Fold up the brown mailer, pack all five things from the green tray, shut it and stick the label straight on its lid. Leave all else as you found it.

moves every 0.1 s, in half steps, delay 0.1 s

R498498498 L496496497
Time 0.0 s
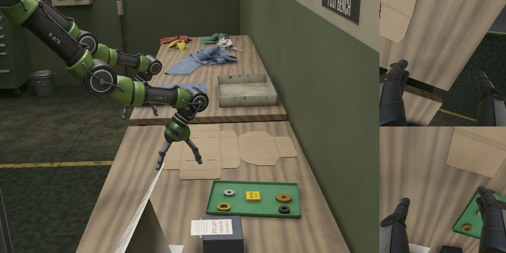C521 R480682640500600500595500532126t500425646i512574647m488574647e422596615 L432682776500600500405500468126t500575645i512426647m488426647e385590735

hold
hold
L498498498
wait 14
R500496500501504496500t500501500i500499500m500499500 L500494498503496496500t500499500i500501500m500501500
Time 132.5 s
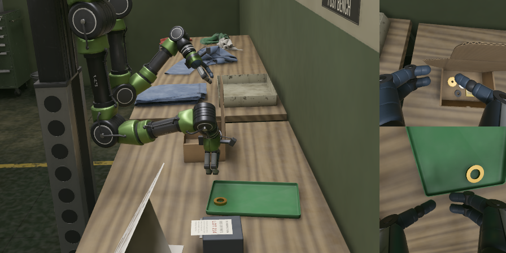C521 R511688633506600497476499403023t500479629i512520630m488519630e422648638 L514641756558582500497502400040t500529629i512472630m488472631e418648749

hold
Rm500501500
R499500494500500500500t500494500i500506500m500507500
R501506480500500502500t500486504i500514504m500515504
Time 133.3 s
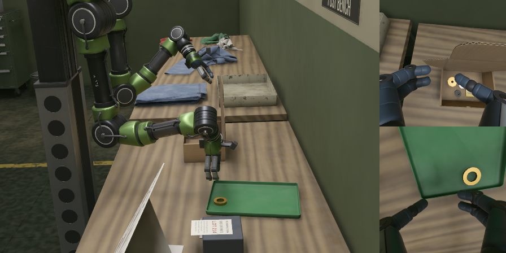C521 R512691628505600498476500403054t500464635i512535636m488536636e423648638 L514641756558582500497502400040t500529629i512472630m488472631e418648749

R506520442501498504500
R506518444501498504500
R506518444501498504500
R506518446501498504500
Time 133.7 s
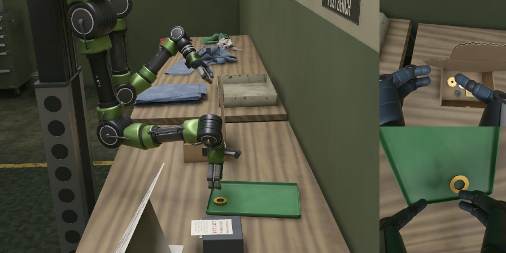C521 R513694619502600500477500403056t500463635i512536637m488537637e428648635 L514641756558582500497502400040t500529629i512472630m488472631e418648749

R505516450
R503510466500498502500
R501506480
hold
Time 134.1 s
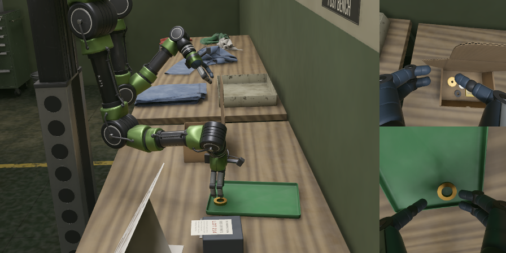C521 R514697611500600500478501402056t500463635i512536637m488537637e432647632 L514641756558582500497502400040t500529629i512472630m488472631e418648749

hold
hold
R500510498
R501522496
R499532494
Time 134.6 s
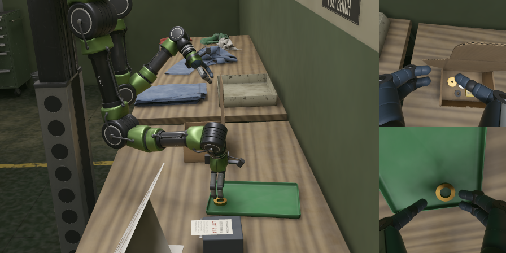C521 R514697611500600500478500402056t500463635i512536637m488537637e433647632 L514641756558582500497502400040t500529629i512472630m488472631e418648749

R499536492
R499536492
R499534492
R499524496
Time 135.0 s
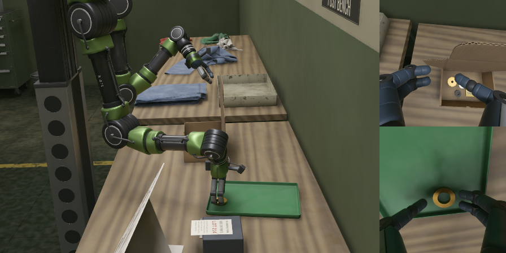C521 R514703609500600500478500402056t500463635i512536637m488537637e433647632 L514641756558582500497502400040t500529629i512472630m488472631e418648749

hold
hold
Ri500501500
hold
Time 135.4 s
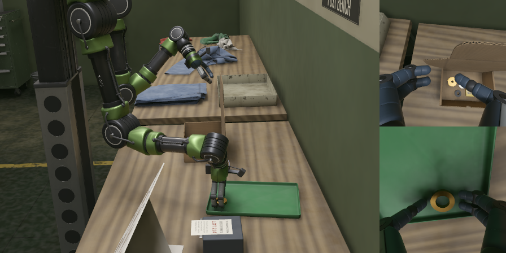C521 R514705609501600500478500402056t500463635i512536636m488536636e434646631 L514641756558581500497502400040t500529629i512472630m488472631e418648749

Rt500500501
R498510500t500509495i500492495m500492495
R498514500t500512494i500488494m500488494
R498516500t500512495m500489495
R498514500t500509498i500492498m500492498
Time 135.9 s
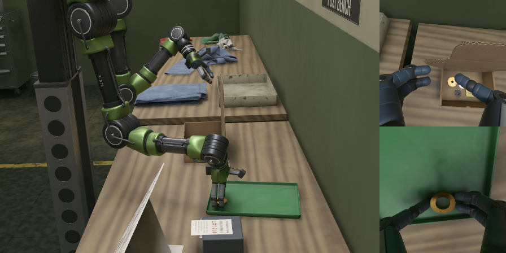C521 R515706609500600500478501402039t500471630i512527632m488528632e434646631 L514641756558582500497502400040t500529629i512472630m488472631e418648749

R496512499t500501500i500499499m500499499
Rt500506498i500496498m500495498
Rt500512494i500492496m500491496
Rt500516492i500488495m500487495
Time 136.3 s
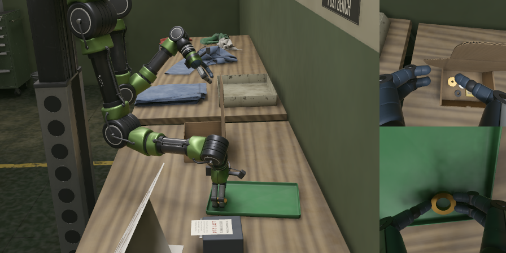C521 R515706609501600501478501402036t500473628i512525630m488527630e434646631 L514641756558581500497502400040t500529629i512472630m488472631e418648749

Rt500515493
hold
Rt500514494
hold
hold
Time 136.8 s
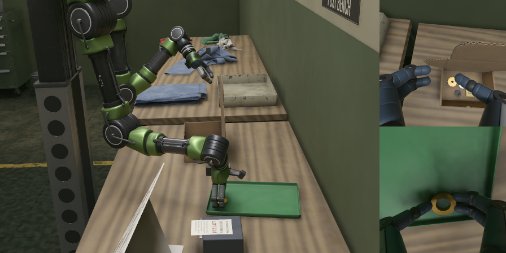C521 R515707609501600500478500402035t500474627i512525630m488526630e434646631 L514641756558582500497502400040t500529629i512472630m488472631e418648749

R496498499
R496488499
R496480499
R496472499
R498476502
hold
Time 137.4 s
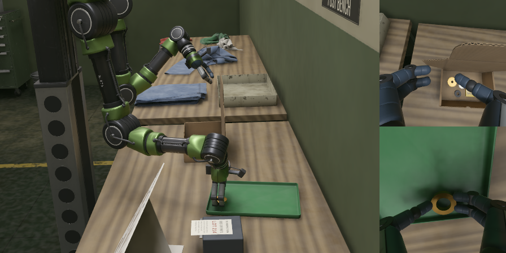C521 R514705609500600500478500402035t500474627i512525630m488527631e434647631 L514641756558582500497502400040t500529629i512472630m488472631e418648749

R498494502
hold
R498498500
hold
R498482502
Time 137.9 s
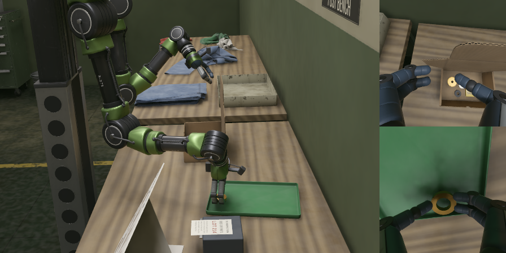C521 R514703609500600500478500402035t500474627i512525630m488527631e433647631 L514641756558582500497502400040t500529629i512472630m488472631e418648749

R497452504
R498430528501502496500
R496424568501504492500
R492434612504508486500
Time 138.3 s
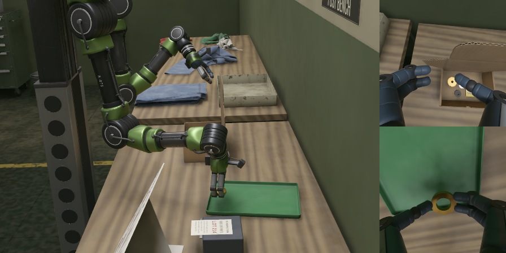C521 R514696611501600500478500403035t500474627i512526630m488527631e433647632 L514641756558582500497502400040t500529629i512472630m488472631e418648749

R489446646505510482500
R487454664505514479500t500513495
R486458672503514478500
R483460673503516476500
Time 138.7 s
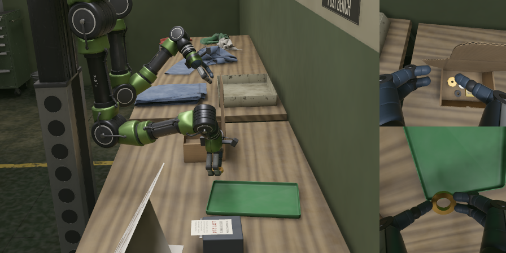C521 R513687634511599501472504404035t500474628i512525630m488527631e422648638 L514641756558582500497502400040t500529629i512472630m488472631e418648749

R483462675501516476500
R481466675499518478500
R481468677497518479500
R483472677493520481500
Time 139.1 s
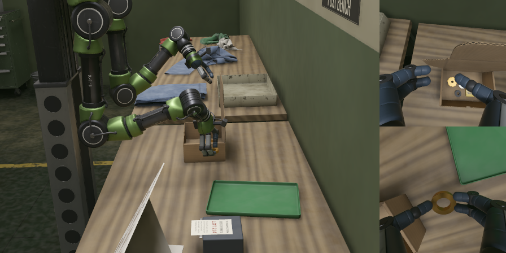C521 R511681662522597498464507407035t500474628i512525630m488527631e409648639 L514641756558582500497502400040t500529629i512472630m488472631e418648749

R484478680490520482500
R492490681490520488500
R500502682489516494500
R507528663492514501500
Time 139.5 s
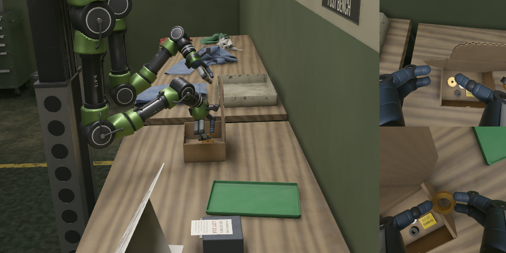C521 R509678690529595489454504411035t500474628i512525630m488527631e412648636 L514641756558582500497502400040t500529629i512472630m488472631e418648749

R510558629493508503500
R506592584497504504500
R504616543500502502500
R500618514
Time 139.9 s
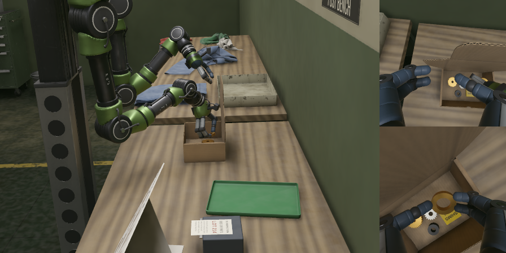C521 R511688711527595484449500414035t500474628i512525630m488527631e424648645 L514641756558582500497502400040t500529629i512472630m488472631e418648749

R498602500
R499572496
R499542496
Rt500512496i500487494m500486494
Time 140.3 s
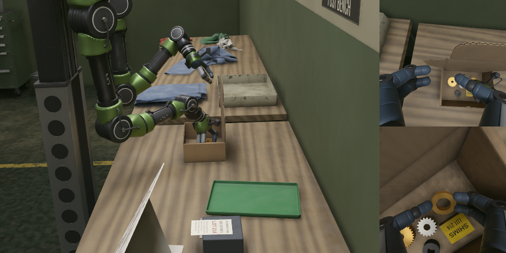C521 R511704712527595484449500414035t500474628i512525630m488527631e424648646 L514641756558582500497502400040t500529629i512472630m488472631e418648749

R498506498
hold
hold
Rt500507498i500494498m500493498
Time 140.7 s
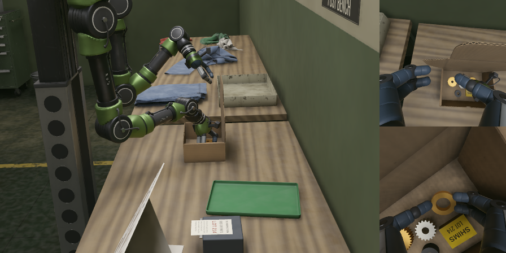C521 R511705711527595484449500414035t500473628i512525630m488526630e424648645 L514641756558582500497502400040t500529629i512472630m488472631e418648749

Rt500501500i500500501m500500501
R498498500t500499500i500502500m500502500
R498494500t500497500i500503500m500503500
R498476500t500496499i500504499m500504499
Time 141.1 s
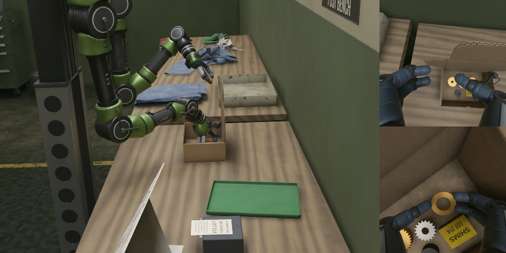C521 R511705711527595484449500414037t500472629i512526631m488527631e424648645 L514641756558582500497502400040t500529629i512472630m488472631e418648749

R498454500t500494503i500508503m500506503
R498426500t500495503
R498404498t500496503
R498392498
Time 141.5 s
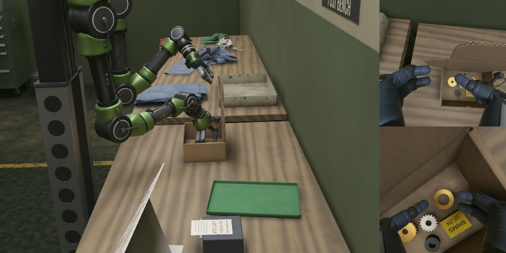C521 R511698711527595484449500414050t500466631i512533633m488533633e424648645 L514641756558582500497502400040t500529629i512472630m488472631e418648749

R498394498t500499501
R498420500
R498450500
hold
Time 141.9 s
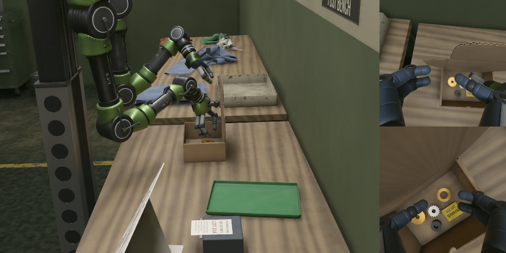C521 R511682711527595484449500414052t500465632i512534634m488534633e425648646 L514641756558582500497502400040t500529629i512472630m488472631e418648749

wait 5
R498500498
hold
hold
R498494498 L498494498
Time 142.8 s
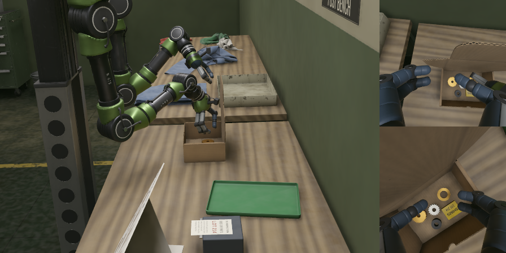C521 R511681711527595484449500414052t500465632i512534634m488534633e426648647 L514641756558582500497502400040t500529629i512472630m488472631e418648749

R498480498e502482500 L498480498e500482500
R498462498e502464500 L498462500e502464500
R500444500e502448502 L498444500e504448501
R498436500e504444503 L496436499e506444503
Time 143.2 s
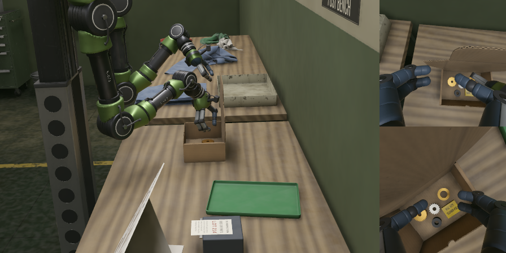C521 R511677711527595484449500414052t500465632i512534634m488534633e426645647 L514638756558581500497502400040t500529629i512472630m488472631e418646749

R498436500e504444503 L496436497e506444503
R498446498e500444500 L498446498e500446500
R498464498e500454500 L498464498e494454497
hold
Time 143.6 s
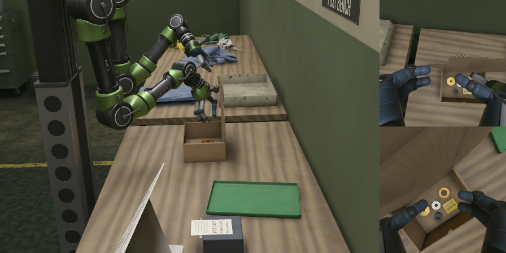C521 R511667711527595484449500414052t500465632i512534634m488534633e426636647 L514628756558582500497502400040t500529629i512472630m488472631e419637750

hold
hold
hold
R495478453521504497500t500501500 L519482468495506477500t500503500i500497500m500497500
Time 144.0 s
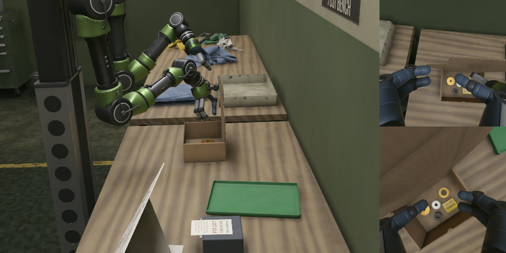C521 R511666711527595484449500414052t500465632i512534634m488534633e426633647 L514627756558582500497502400040t500529629i512472630m488472631e418634749

R492460404539506493500t500504499i500497499m500497499 L539468437492510454500
R491444363554510490500t500503497i500497497m500497497 L555458411489516436500
R497436350559514484500t500504499i500497499m500497499 L559452401488516428500
R513436352557518480500t500507497i500494498m500495498 L561452400486518425500
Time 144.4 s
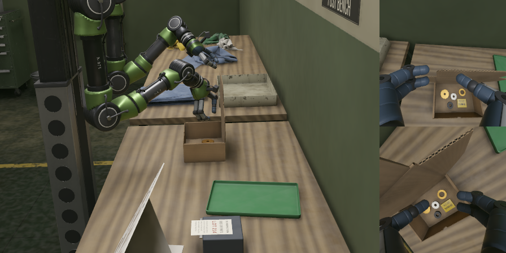C521 R510661698529596503447519418046t500468631i512532632m488531632e416634638 L521622746575566493492499400046t500532629i512469630m488469631e413633748

R534442359556522476500t500500499i500500499m500500499 L564454402487516423500
R565456372550528473500t500498499 L566456404486518425500
R591474384548534473500 L568456407486516425500
R610498394544538478500 L568456405486518425500
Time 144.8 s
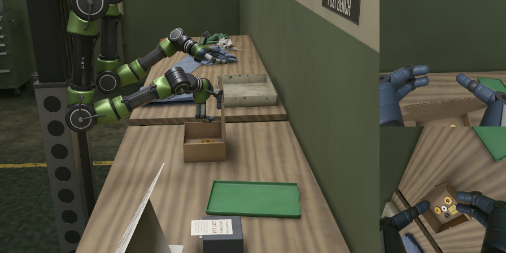C521 R517652676543586527442549435044t500469629i512531631m488530631e400632636 L532614730594530482481498402046t500532629i512469630m488469631e405633748

R619516402543540484500 L566460408486516427500
R616532409542540492500 L548470434489512448500
R607536416541538498500 L525484463
R575530440530530500500 L508492487498502488500
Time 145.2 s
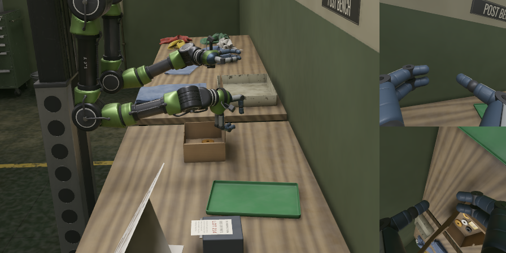C521 R536654661556574537435567463046t500468629i512531631m488531631e406633640 L542607717596494473473500404046t500532629i512469630m488469631e409633750

R544518464518518501500
R516508486
R505502495502504500500
hold
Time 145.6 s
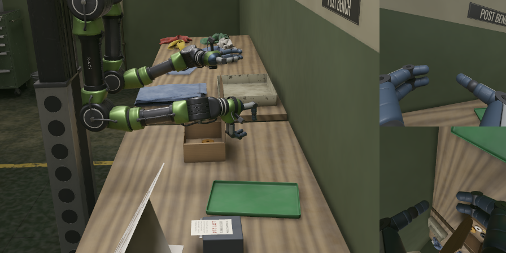C521 R544657655560570539432570478046t500468629i512531631m488531631e413634640 L542607716596491473473500404046t500532629i512469630m488469631e410633750

hold
hold
hold
R498498502
B499500500
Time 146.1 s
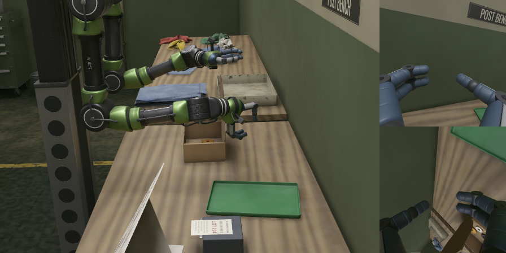C521 R544657654560570538432570478046t500468629i512531631m488531631e413634640 L543607716596491473473500404046t500532629i512469630m488469631e410633750

B492503499
B479508496
B464513493
B452516491
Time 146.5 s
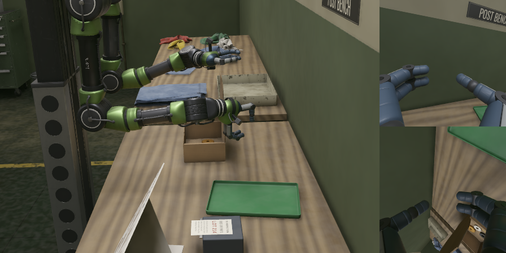C521 R540658655560571538431569479046t500468629i512531631m488531631e409634641 L539607716596492472472500404046t500532629i512469630m488469631e407633751

B445519490
B444520490
B448519491
B457515493
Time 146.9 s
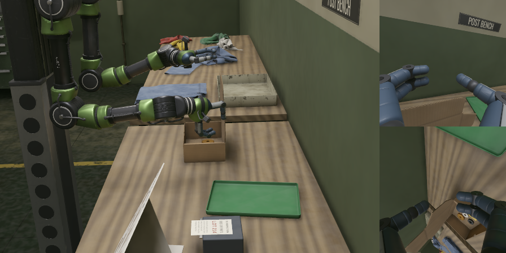C521 R514656660561570536431570480046t500468629i512531631m488531631e386633649 L514606721595491469469500405046t500532629i512469630m488469631e387633759

L510504497 B470510494
B486505497
hold
hold
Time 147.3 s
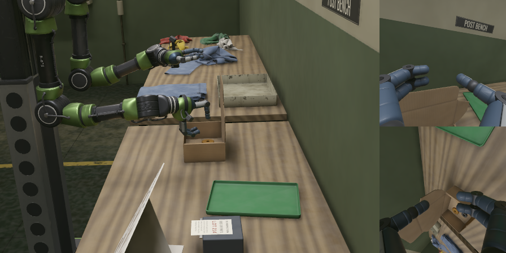C521 R503656663562570535431570481046t500468629i512531631m488531631e373634654 L504606724594491468468500405046t500532629i512469630m488469631e375633764

hold
hold
hold
L511532506
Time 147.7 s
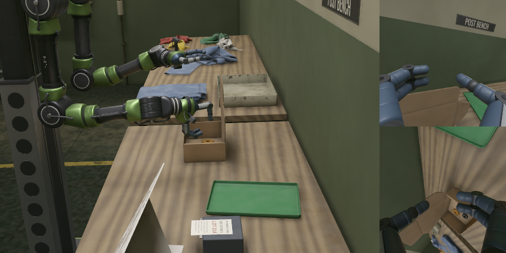C521 R505657662561571535431570481046t500468629i512531631m488531631e373634654 L506607723594491468468500405046t500532629i512469630m488469631e376633764

L540568506
L578580505
L599568502
L605546501
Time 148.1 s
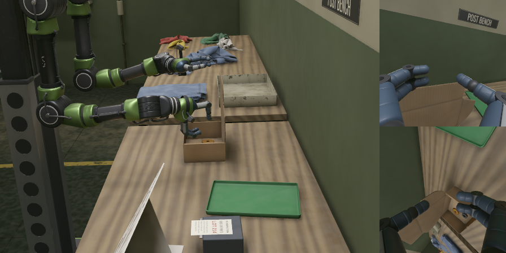C521 R504657662562570535431570481046t500468629i512531631m488531631e373634654 L513616724594491468468500405046t500532629i512469630m488469631e379634764

L593538499
L553536499
L510540499
L471538502
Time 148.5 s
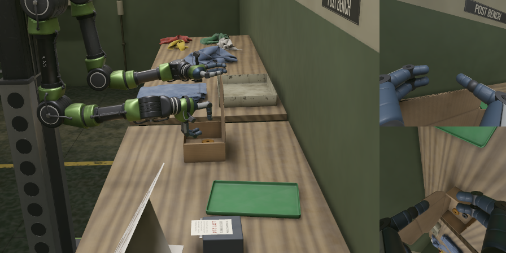C521 R505657662561571535431570481046t500468629i512531631m488531631e373634654 L527623724594491468468500405046t500532629i512469630m488469631e394633763

L449536501
L439538501
L437546501
L445558502493500503500
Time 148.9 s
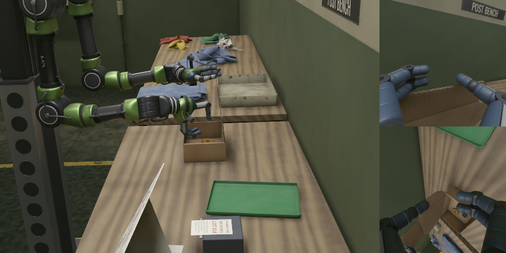C521 R504657662562570535431570481046t500468629i512531631m488531631e373633654 L520626724594491468468504405046t500532629i512469630m488469631e388633763

L453570501
L465574501
L474568500
L480568501
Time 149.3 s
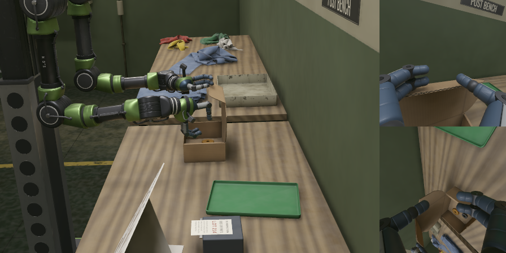C521 R505657662561570535431570481046t500468629i512531631m488531631e373634654 L513636724595492469469502405046t500532629i512469630m488469631e380634764

L486568500
L498568500
L510568499m500499500
L522562501
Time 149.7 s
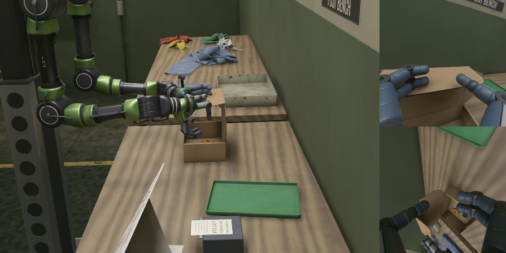C521 R504657662562570535431570481046t500468629i512531631m488531631e373634654 L511647724594491468468501405046t500532629i512469630m488469631e379634764

L520552501
L482520501
L433484501
L401448502
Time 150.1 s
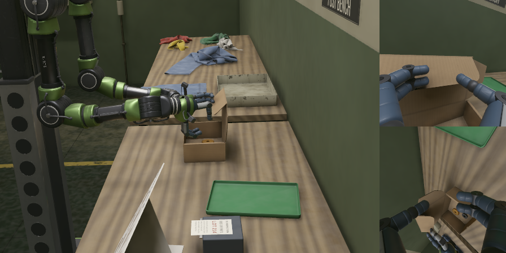C521 R505657662561571535431570481046t500468629i512531631m488531631e373634654 L512653724594491468468501405046t500532629i512469630m488469630e384634763

L397432501
L423440501
L454462499
L480482499
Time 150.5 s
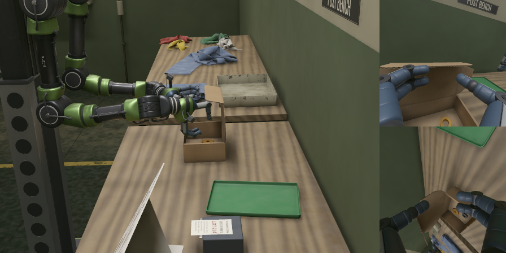C521 R504657662562570535431570481046t500468629i512531631m488531631e373634654 L498644724595491468468500405046t500532629i512469630m488468631e367632765

R502500500 Lm500501500
hold
hold
L496498501
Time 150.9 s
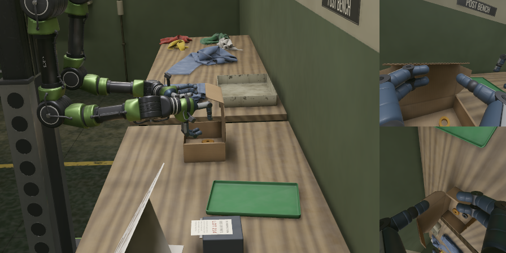C521 R505657662561571535431570481046t500468629i512531631m488531631e373634654 L497643724594491468468500405046t500532629i512469630m488469631e365632765

hold
L499502518491496509500
R498500502 L504508545472490526500
L508514574457484544500
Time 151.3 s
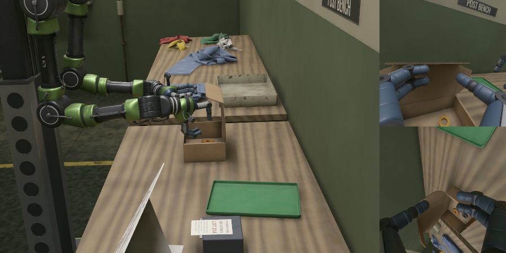C521 R505657662561570535431570481046t500468629i512531631m488531631e373634654 L497643725595492469469497405046t500532629i512469630m488469631e365632765

R496500501 L508516588446482553500
R494498501 L509518594443480557500
R494500501 L510518596443480557500
L510518596443478559500
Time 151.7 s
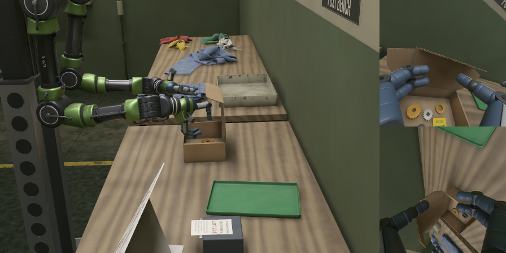C521 R504657662562570535431570481046t500468629i512531631m488531631e373634654 L498647740597513478484463409046t500532629i512469630m488469631e362631762

R496500501 L512518597443478559500
L510518596443478559500
R496500501 L512518599443478557500
R496500501498498498500 L512518599443478557500
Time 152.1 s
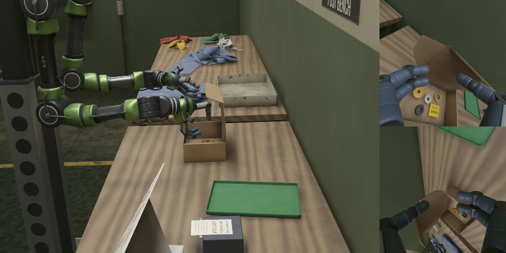C521 R504657662561570535431570481046t500468629i512531631m488531631e372634654 L500651755590538480511435425046t500532629i512469630m488469631e364631759

L512518599443478559500
R494500501 L512518599443478559500
R496500501500500500500 L512518601443478559500
R510500503 L527518595446480555500
